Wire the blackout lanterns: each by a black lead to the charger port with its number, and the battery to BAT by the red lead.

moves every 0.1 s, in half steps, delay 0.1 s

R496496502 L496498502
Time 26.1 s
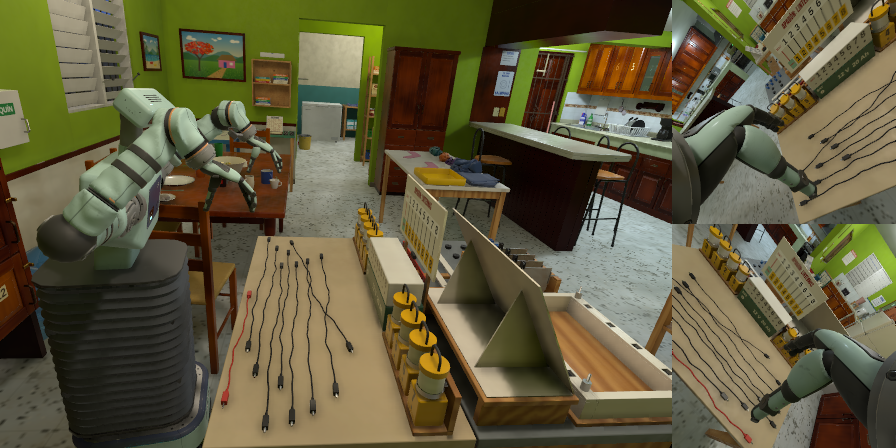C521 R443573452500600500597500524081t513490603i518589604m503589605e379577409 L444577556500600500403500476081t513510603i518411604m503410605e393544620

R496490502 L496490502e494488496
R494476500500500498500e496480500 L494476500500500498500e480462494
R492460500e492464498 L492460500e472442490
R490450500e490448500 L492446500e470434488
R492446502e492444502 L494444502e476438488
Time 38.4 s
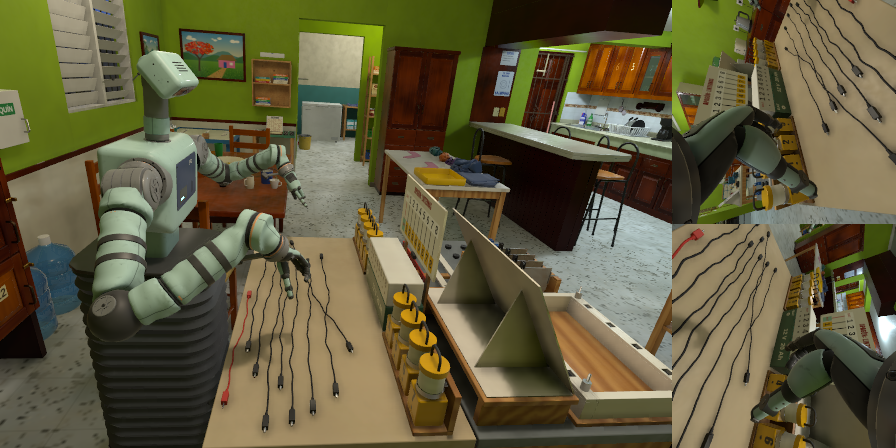C521 R486617444540591486534500594064t513490603i514589604m504543583e408605391 L471616599537591521450500587060t513511603i513412604m505463563e386605638

hold
hold
hold
Rm500500499 Le497484508
Le489444529
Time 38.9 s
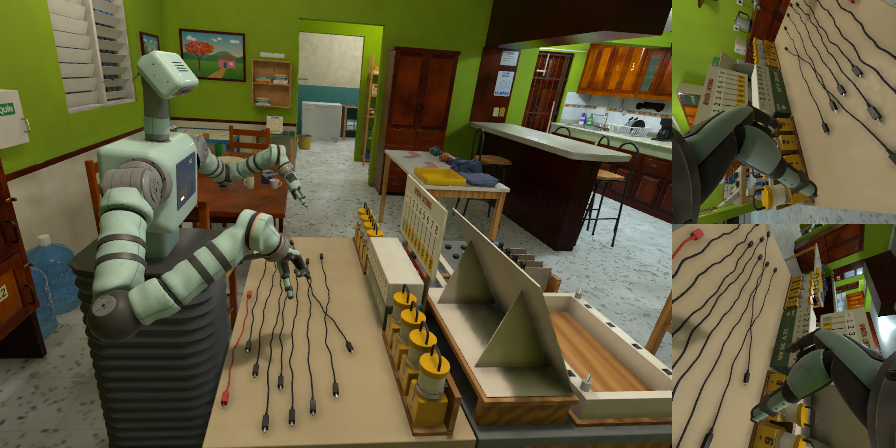C521 R486617444540591486534500594060t513489603i513588604m505537563e408605391 L472616599537591521450500587060t513511603i513412604m505463563e385603639

Le486410541
Le491396537
L498496500e495390530
Le500392520
Le507398509
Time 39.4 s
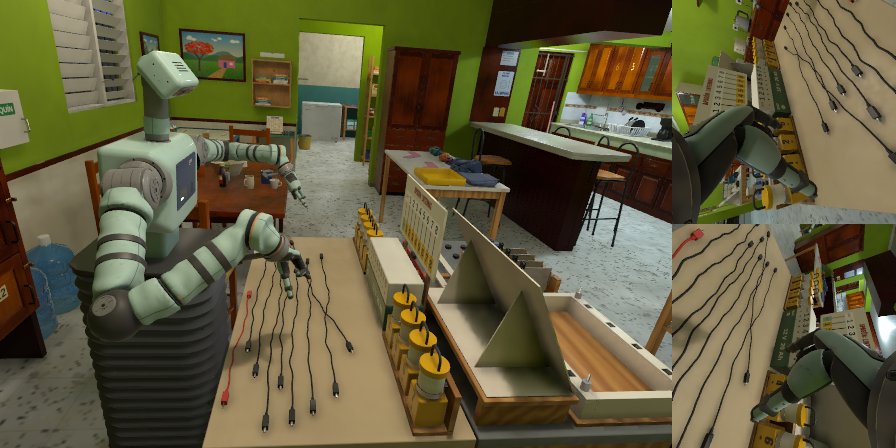C521 R486617444540591486534500594060t513489603i513588604m505537563e408605391 L471616598536591521450500586060t513511603i513412604m505463562e384576648

Le510408503
Le510422497
Le510436495
Le508452495
Le511462493
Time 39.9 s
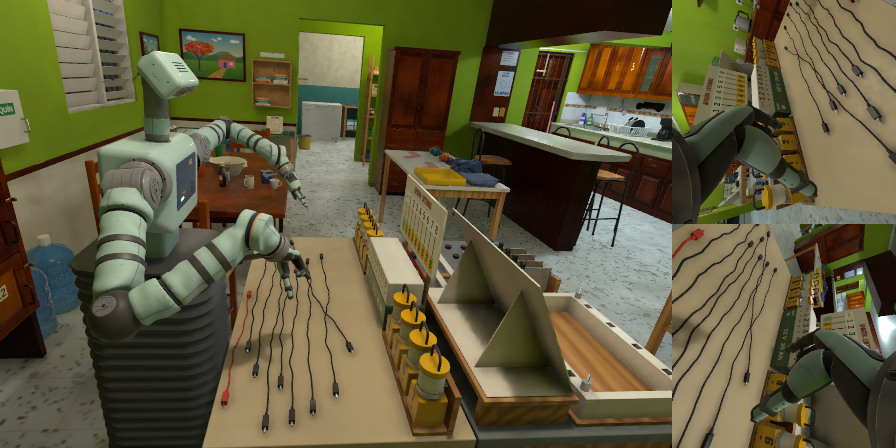C521 R486617444540591486534500594060t513489603i513588604m505537563e408605391 L472616598537591521450500586060t513511603i513412604m505463562e386556647

Le508470495
Le504474496
Le508478495
hold
Ri500499500 Li500501500e506484497
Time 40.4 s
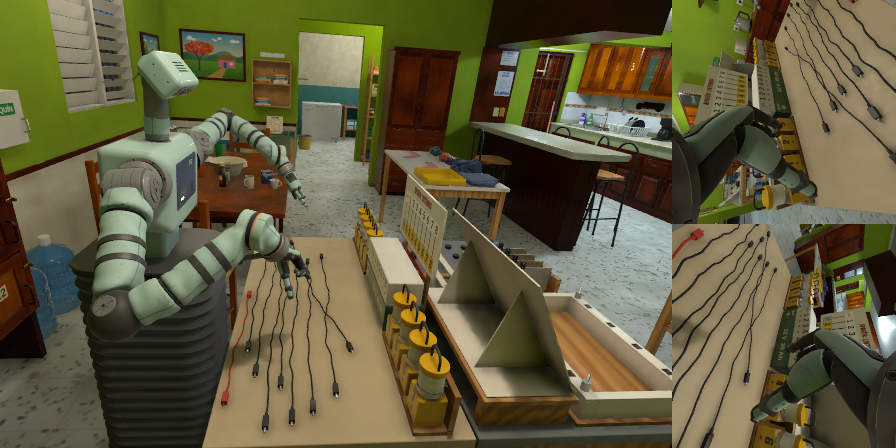C521 R486617444540591486534500594060t513489603i513588604m505537563e408605391 L472616598537591521450500587060t513511603i513412604m505463562e388549646

R494500496500504500500t500506501i500494501 L495502492500496500500t500494501i500506501
R489502489500508500500t500511501i500489501 L490502477500492500500t500489501i500511501
R480508480500516500500t500512501i500489500 L486512451502484502500t500488501i500510500
R469516467500528500500t500513500i500493499 L489518421502474502500t500487500i500507499e562534497
R459524458500536500500t500512500i500493499 L495522399500464500500t500488500i500507499
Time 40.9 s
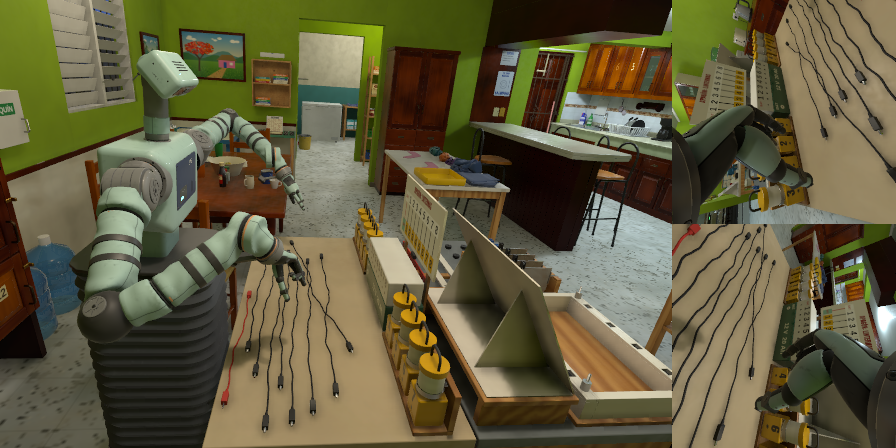C521 R481619440537591481546500589041t513502605i513574606m505537563e401607390 L469619588533591526440499580041t513498605i513426606m505463562e395552645

R456528452500540500500t500512500i500490500 L504526386498458498500t500488500i500510500
R456530450500540500500t500512500i500489500e425524512 L496528381498456498500t500488500i500511500
R458532452498540500500t500510500i500489500e428528520 L478530382500456498500t500490500i500511500
R464532455498540500500t500509500i500489500e440526523 L462530386500460500500t500491500i500511500
R472532457498538500500t500508500i500494500e452526524 L447532391500462500500t500492500i500506500
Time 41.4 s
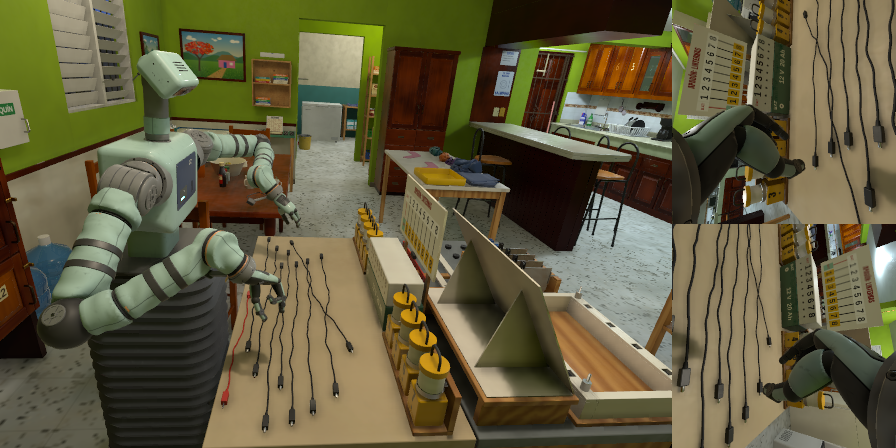C521 R470628426528591468576500565018t513518605i513560606m505537562e381613393 L466628557521591536414500550018t513482605i513440606m505463562e432576627

R473530462500534500500t500503500i500495500e458524524 L437532396502464500500t500497500i500505500e603566350
R473528464500532500500t500503500e460522527 L426530399502468500500t500497500e597516332
R469532463498532500500t500503499i500494499 L430532400502470500500t500496499i500507499e591450303
R463538461498534500500t501513496i502486495m500500498 L446538399502466500500t501486496i502515495m500500498e569410279
R453544458500536500500t500503499i500497499m500499500 L458544400502460502500t500497499i500504499m500501500e526434291
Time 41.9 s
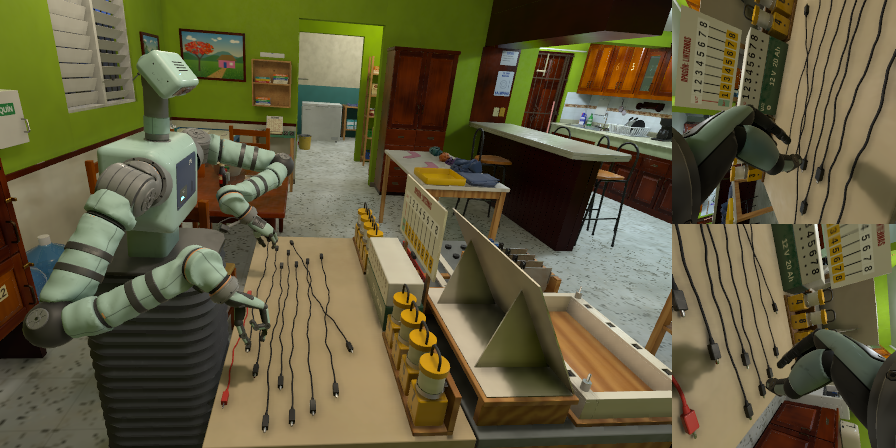C521 R462638415516591461593500538006t513525604i513550605m505537562e368620402 L449638529510591541402501521005t513474604i513450605m505463562e457574577

R445548457500536500500t499499501i499504501m500500501 L463548398500460502500t499502501i499495501m500500501e491478325
R449548463498532500500t499495502m500500501 L466548411498466502500t499506502m500500501e474498361
R460546472498526500500 L472546431498474502500i499494501e469504395
R475536484498518500500 L482536454498484502500e474510433
R489526493500510500500 L490526475496492502500
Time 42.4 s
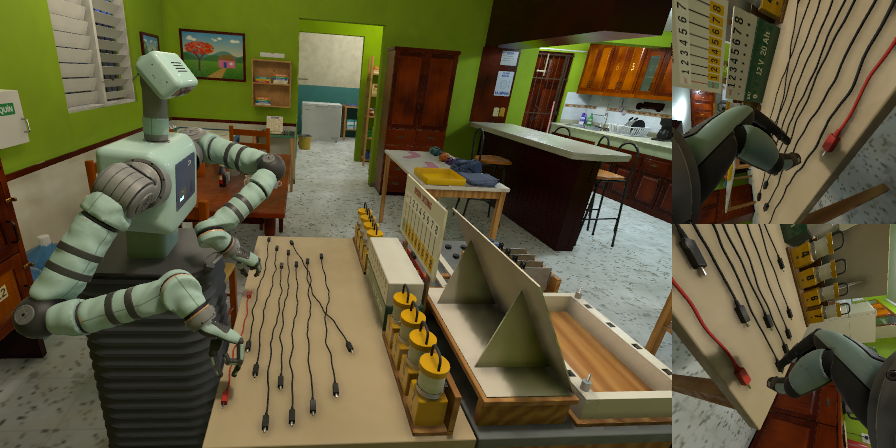C521 R451651405505591458599500512008t513524604i513554605m505537563e354624414 L441651507497590543400500493009t512476604i513446605m505463563e451572541

R494514497 L495516490496496500500
hold
hold
hold
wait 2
R500494502 L500498504
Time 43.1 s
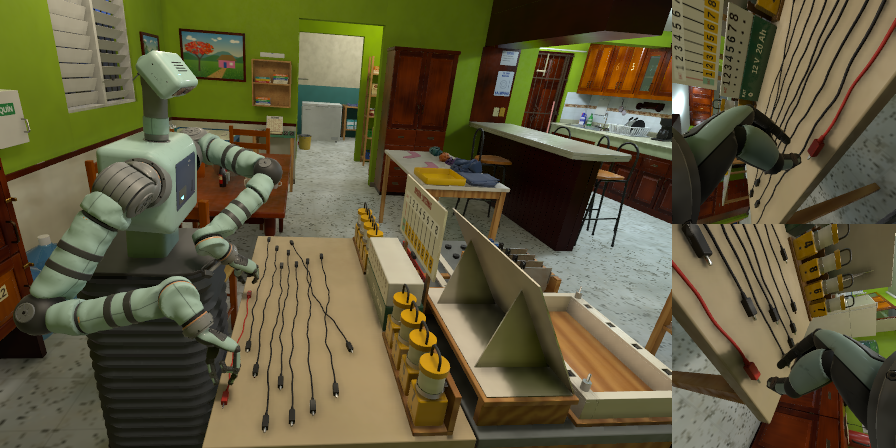C521 R450654405505591458599500510009t513524604i513554605m505537563e353624415 L441653506497591542400500491009t512476605i513446605m505463563e450574540

R500492502
R498494502
hold
hold
R498508504500502500500 L498508500e498518502
R496522506 L498522500e496534506
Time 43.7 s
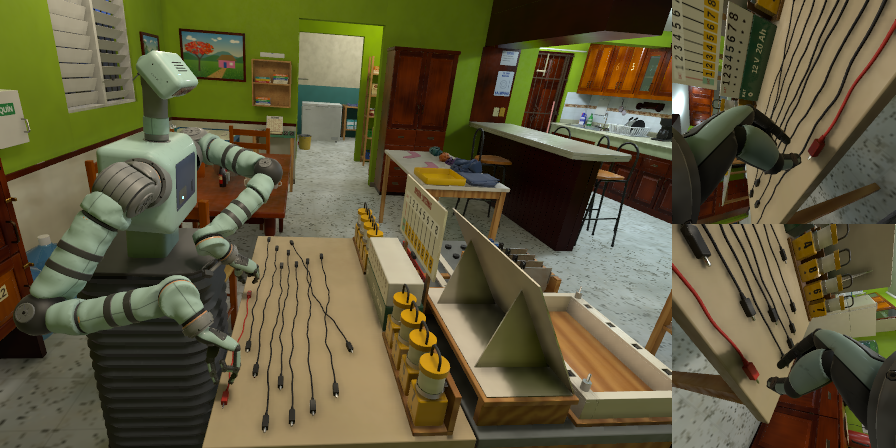C521 R450653405504591458600500510009t513524604i513554605m505537563e353625416 L441654506497591542400500491009t512476605i513445605m505463563e450575541

R496528506 L498528502500500500500e495546512
R496528506 L498528502e493552515
R496526504 L500526502e493546513
R498520502t500503500i500497500 L498520502t500497500i500502500e493536509
R498514502500502500500t500505500i501494500 L498514500t500494500i500504500e493530509
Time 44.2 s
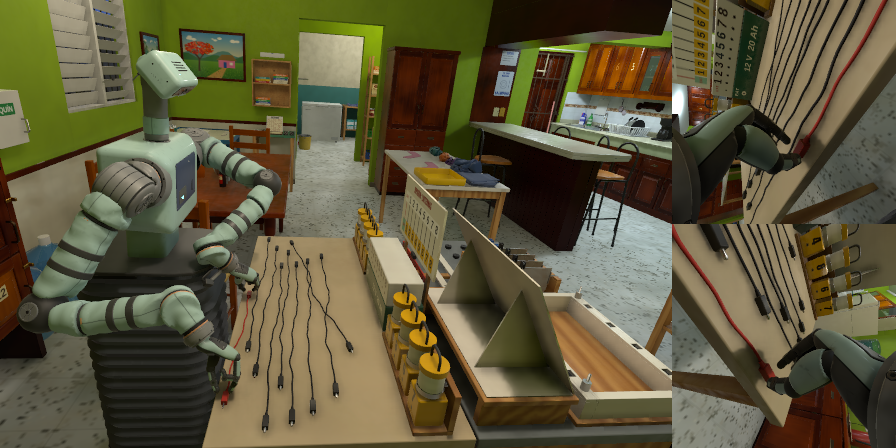C521 R449662405504591458600500509009t513524604i513554605m505537563e352626419 L441662506496591542400500491009t512476605i513445605m505463563e448587544

R498506502t500505500 L498508500e495522508
Rt500505500i500500499 Lt500495500i500504500e497514506
R498498502t500502499i500497499 Lt500499500i500501500
Rt501506498i501493498m500500499 Lt501496499i501505499m500500499
Rt501509497i502488497m500500497 Lt501492497i501508497m500500497
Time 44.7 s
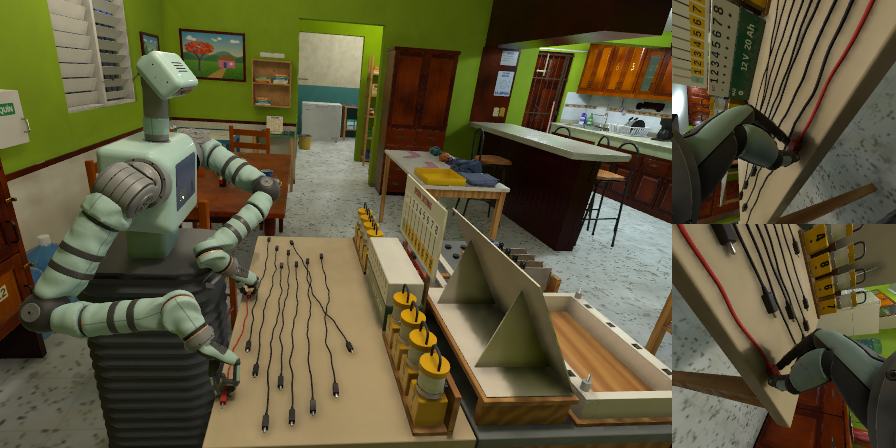C521 R449663406504591458600500508003t512528605i513551605m505537563e352626420 L441663506496591542400500491003t512472605i513448606m505463562e448590545

R500498502i502488496 Lt501490496i501510496
Rm500500497 Lt501489497i502511497m500500497
Rt502510497m500500497 Lt501489497i502510497m500500497
hold
R498494502m500500497 L500496502m500500497
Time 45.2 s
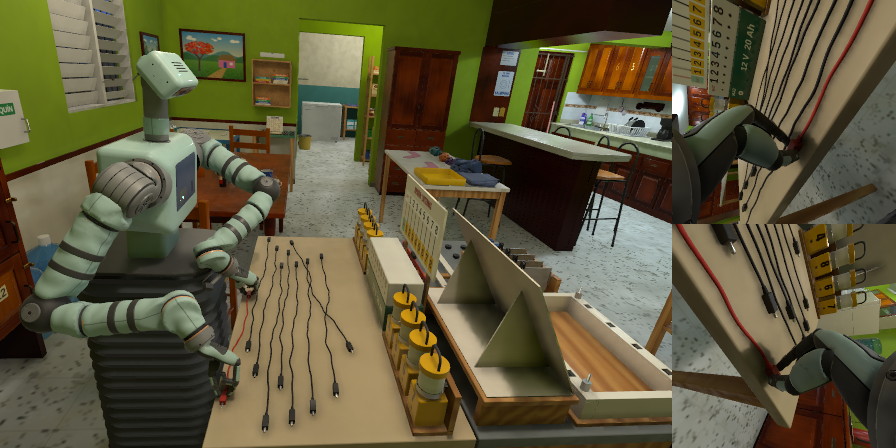C521 R449663406504591458600500508002t512528604i513549605m506537558e352627420 L441664506496591542400500491001t513470605i514450605m506463558e448590545

R500482504500498500500 L500484502e504480494
R501466506500496500500 L502468504500504500500e511462493
R513446517498490500500m500500498 L507446507500510500500m500500498e517458512
R525428532498482500500 L517428512500516500500
R548424546500476500500 L525426518500522500500
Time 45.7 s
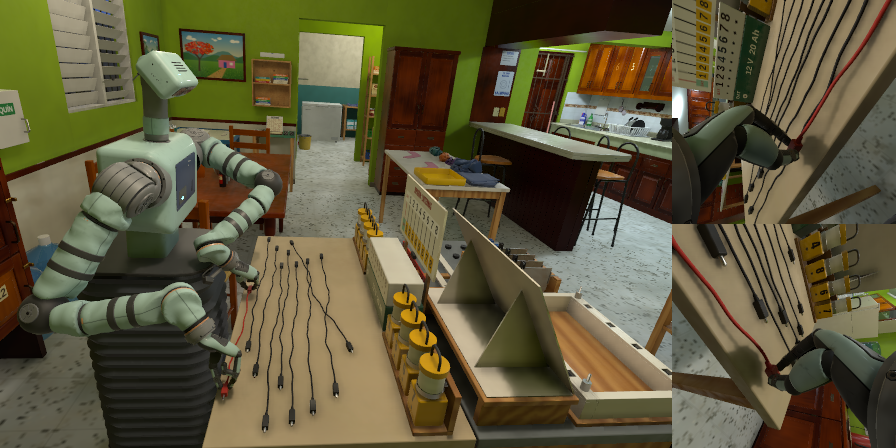C521 R452655408506590458599500514002t513528604i513549605m506537555e356625415 L442655506499591542400500496001t513470605i514450605m506463555e451581548

R565432556500472500500m500500498 L528434521502528500500m500500498
R567436566500468500500 L534438523502534500500
R560440575500464500500 L536442527502538500500
R549444585502460500500 L537448531500540500500
R538452590502456500500 L539454535500542500500
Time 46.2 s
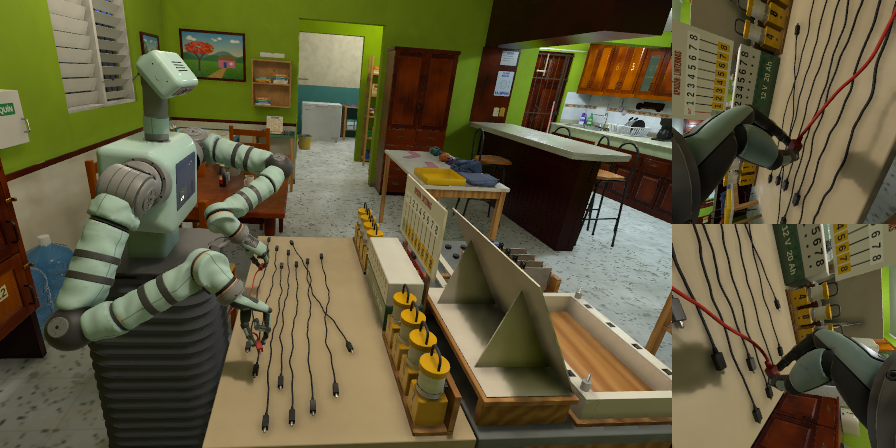C521 R469637426518590461590500543002t513528605i513549605m506537553e382625405 L452638512511591540404500527001t513470605i514450605m506463553e457575567

R530460593500454500500 L539462537500544500500
R524468592500454500500 L539470537500546498500
R518474592502454500500e570496504 L539476537500546498500
R510478589502454500500e563498511 L539480535500544498500
R502484589502454500500e557498513 L537484535500544500500
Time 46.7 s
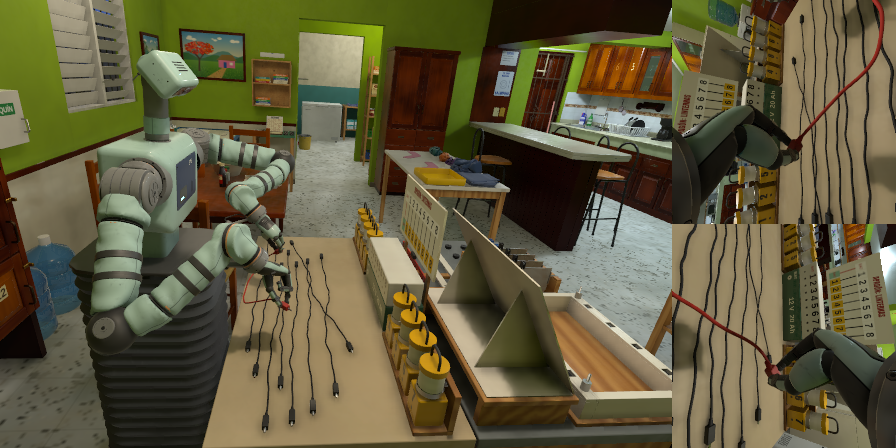C521 R477629451532590472564501577002t513528605i513549605m506537553e402623404 L464629521527591532423500564001t512470605i514450605m506463553e453576596

R500486588502454500500e555498517 L537486537500546500500
R506488589504454500500e560500525 L539490537500546500500
R514490590502454500500e567498534 L539492535500546500500
R526492591502454500500e575498543 L543492536498546500500
R537492587502456500500e574494549 L545492536498544500500
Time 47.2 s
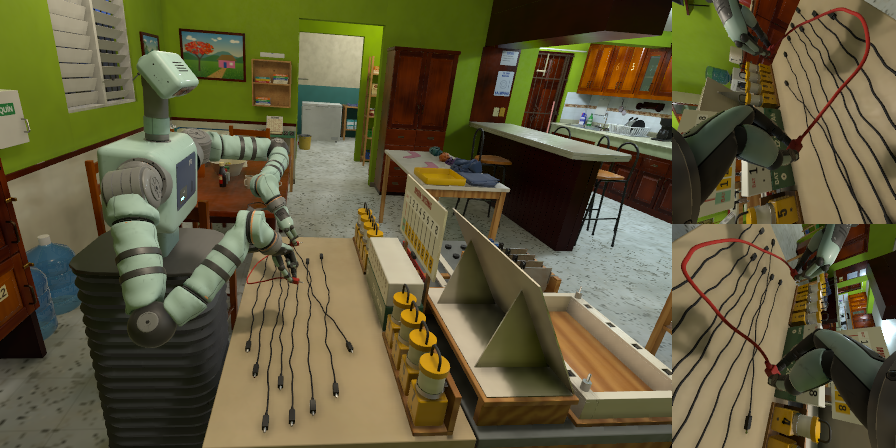C521 R480626475541590488526501597002t513528605i513549605m506537553e420622411 L475627530538590518458499591001t512470605i514450605m506463553e443568616

R539492578502460500500e568492550 L543494534500538502500t503490497m500499499
R539492566502466500500 L542492528500534502500
R532494549502474500500 L536492519498526500500
R525494532502482500500 L529492513498516498500
R517494517502490500500 L519492508500508500500
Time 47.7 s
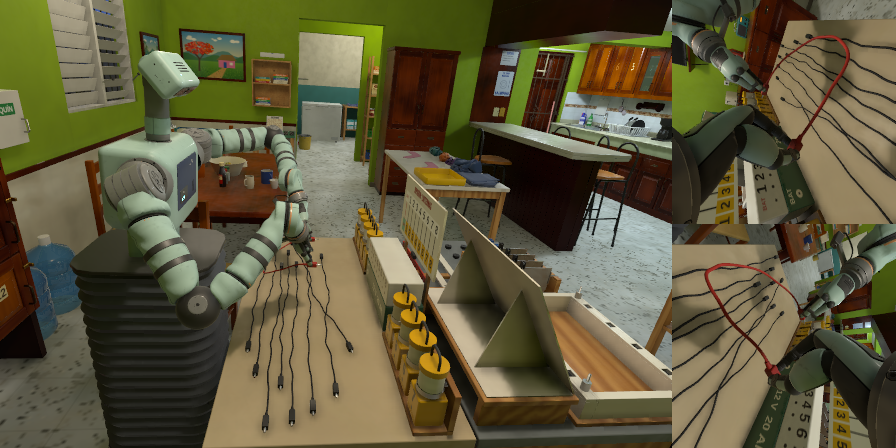C521 R490625493542591501495501600002t513528605i513549605m506537553e435619422 L487626537542591505488500599002t514470605i514450605m506462552e440558620

R509494511502496498500 L510494503500504500500
R504496504502498498500t500511496i501491497m500501499 L502496500
hold
hold
hold
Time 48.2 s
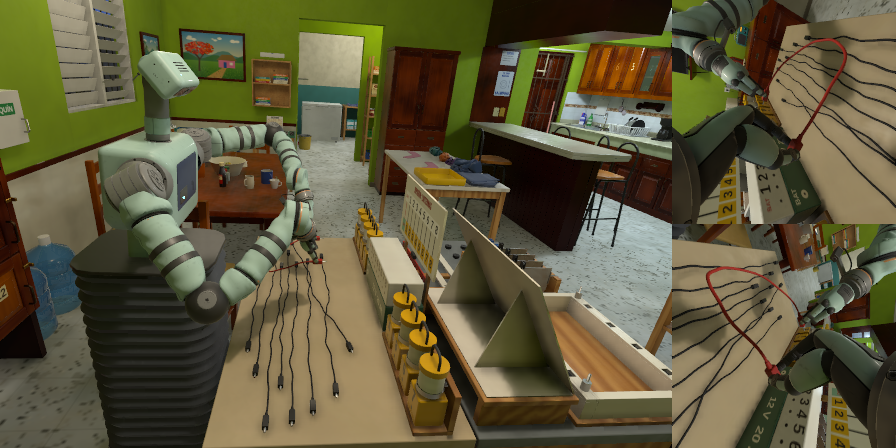C521 R493624495542591504491500600002t513528604i513549605m506538552e437618423 L489625538542591504491500600002t514470605i514450605m506462552e440557620

hold
R498498498 L496498498
hold
hold
R496498500
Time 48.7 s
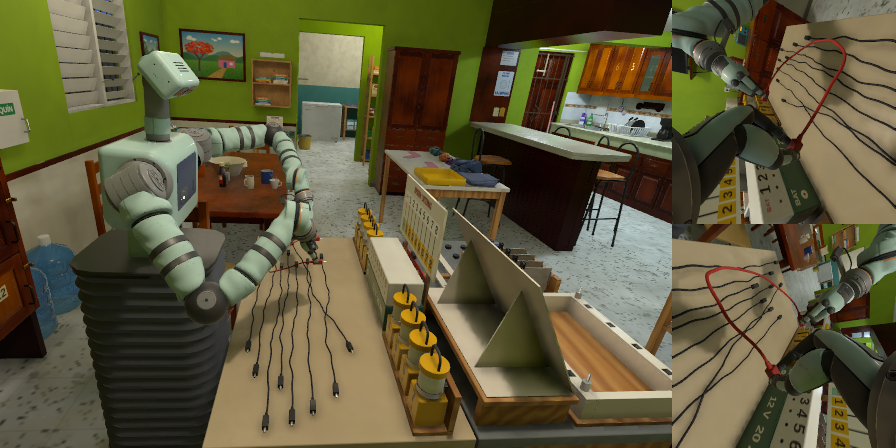C521 R493625495542591504491500600002t512529604i513549605m506538552e436618423 L489625538542591504491500600002t514470605i514450605m506462552e440557620

hold
R498498500 Lt500490497
B501500500
B507500500
B518501500
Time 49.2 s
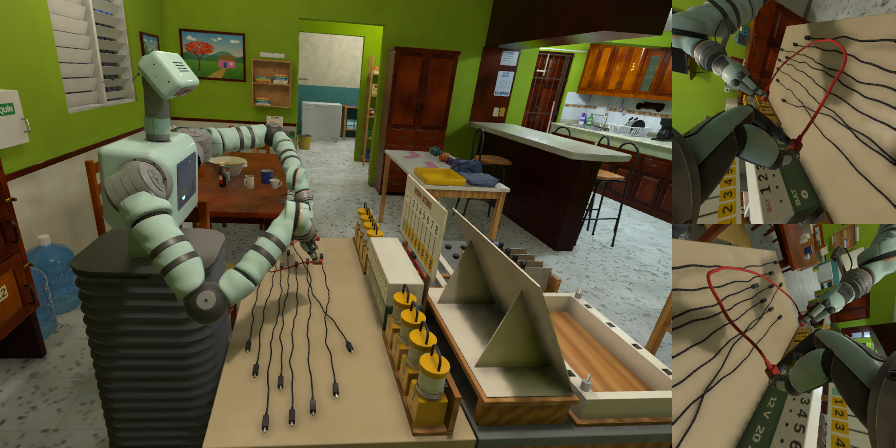C521 R493624495543590504491500600002t512529604i513549605m506538552e438618423 L490625538542590504491500600002t513470605i514450605m506462552e441557620

B525501500
B522501500
hold
hold
hold
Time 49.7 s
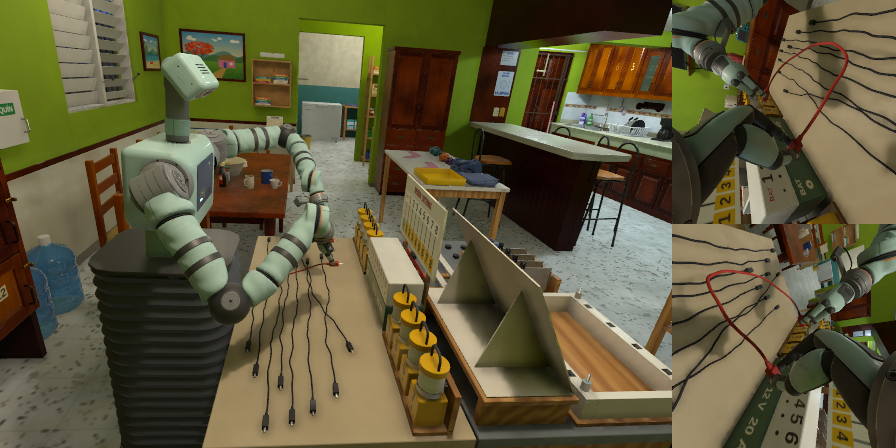C521 R504626497542591504491500600002t512529604i513549605m506538552e445618424 L500626539541591503490501600002t513470605i514450605m506462552e449557621

L482490496
hold
hold
hold
L500498500500502500500
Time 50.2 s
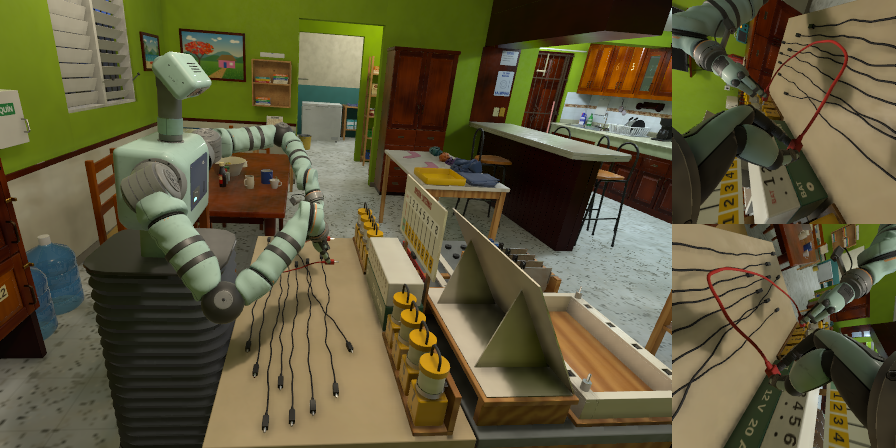C521 R502625496542591504491500600002t512529604i513549605m506538552e446618425 L499626539542591504491500600002t513470605i514450605m506462552e449557621

L492494499
hold
hold
hold
hold
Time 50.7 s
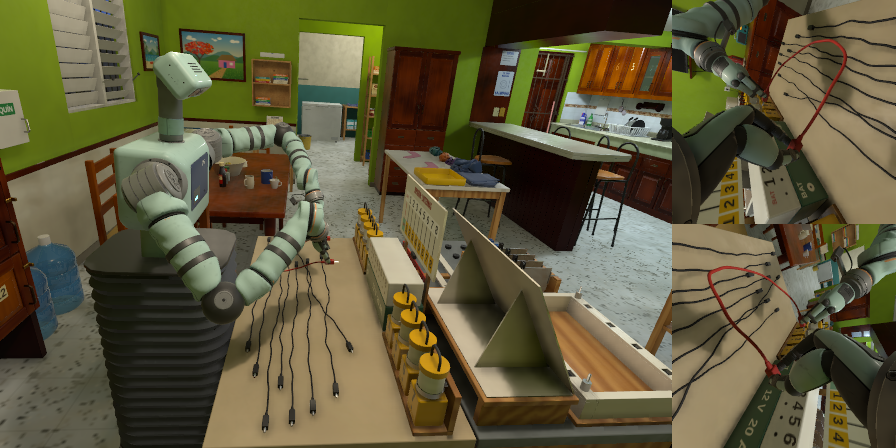C521 R502625496542590504491500600002t512529604i513549605m506538552e445618424 L498625539542591503491500600002t513470605i514450605m506462552e449557621

R504498500 L510508499
R508500501 L522520500
R516502501 L540536499
R526502502 L556552499
R540506503 L568568500
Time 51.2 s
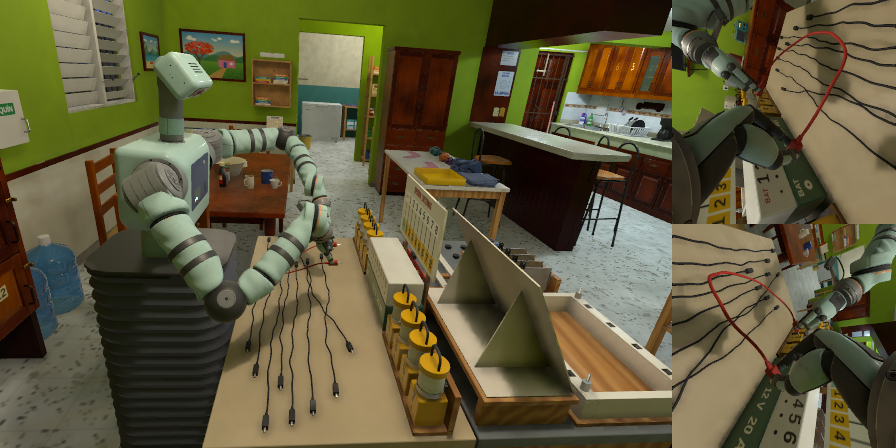C521 R506626497542591504491500600002t512529604i513549605m506538552e447618426 L507634538542591503492500600002t513470605i514450605m506462552e454561616

R548512504 L574574502
R546516504 L566568504
R536518503 L554558505500498498500
R524514502 L538544505
R514510501 L524530504
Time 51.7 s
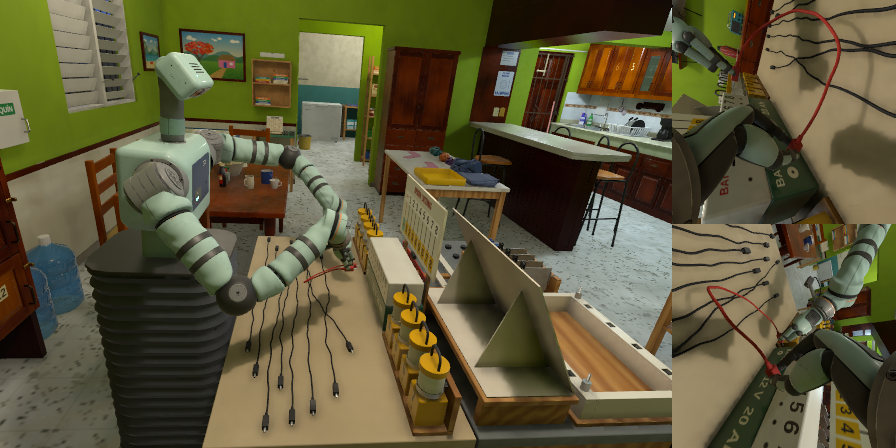C521 R517631498542591504491500600002t512529604i513549605m506538552e451617431 L524652539541591504491500600002t513470605i514450605m506462552e458578606

R506506501 L514518501
R502502500e499506512 L508508501
R500500500 L502502500
hold
hold
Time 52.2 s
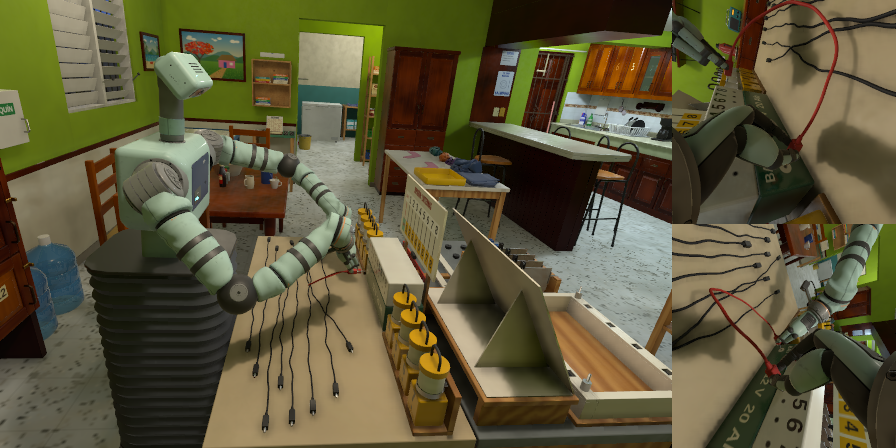C521 R519632498542591504491500600002t512529604i513549605m506538552e451618433 L527655539542591504491500600002t513470605i514450605m506462552e458582604

hold
hold
L498496500
L498494500
hold
Rt502510497 Lt502490497
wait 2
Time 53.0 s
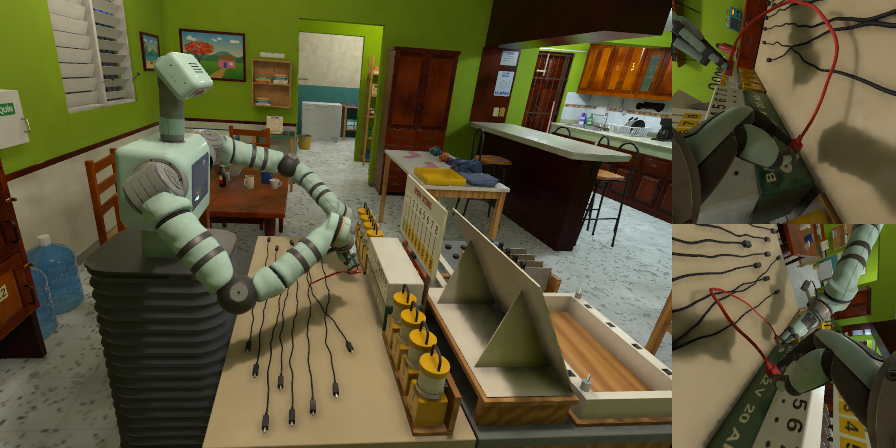C521 R519632498542591504491500600002t513529604i513549605m506538552e451618433 L527654540542591504491500600002t513470605i514450605m506462552e458582604

L504498500
L510500501
L514500501
L514498501
L512498503
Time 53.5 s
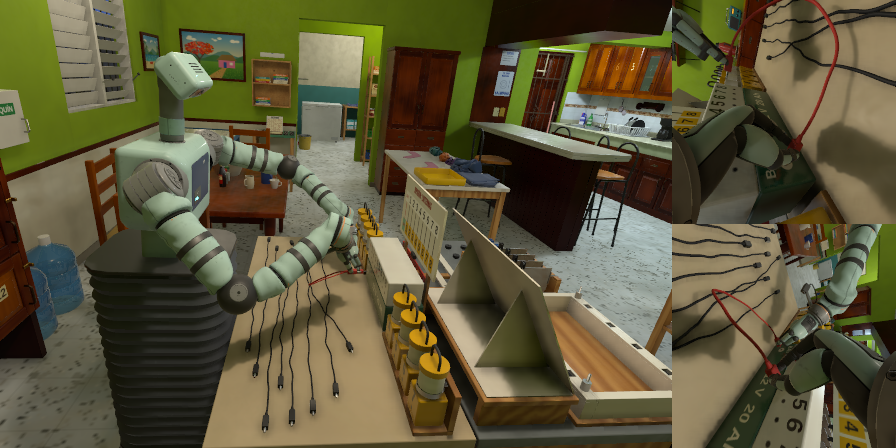C521 R519632498542591504491500600003t513528604i513549605m506538552e451618433 L530655540542591504491500600002t514471605i514450605m506462552e458585601

L512498505
hold
L502500502
hold
hold
